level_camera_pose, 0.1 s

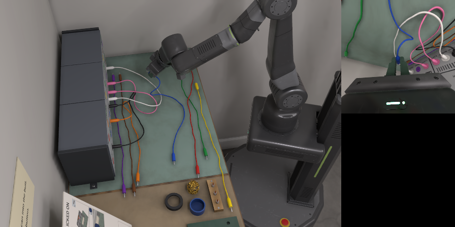R -78 1041 1082, -38 87 32, -63 1 -77, 10. Base. Camera 1130, -1 77 64, 100 1 0
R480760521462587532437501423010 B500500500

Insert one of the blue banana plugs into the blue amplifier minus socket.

R475761506455587521458500409000
